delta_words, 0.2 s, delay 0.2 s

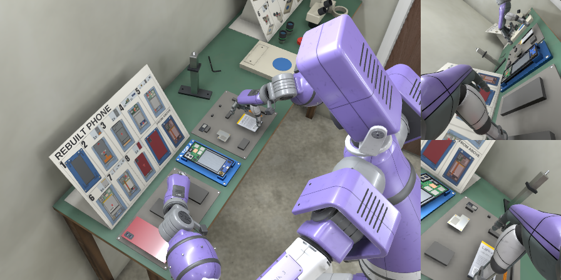R 126 1102 954, -2 100 1, -85 -2 52, 61, tips 15 -4 125, 15 98 126, 6 44 74, -10 40 66. L -98 1100 665, -26 84 47, -18 44 -88, 55, tips 15 1 125, 15 -94 126, 6 -44 74, -10 -40 66. Base. Camera 1159, 0 79 61, 100 0 0

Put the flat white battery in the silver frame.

R right 18 down 4 away 12 tipright 1 open 1t500500500i500500500m500500500r500500500 L right 0 tipaway 0 close 1i500500500m500500500r500500500 B500500500
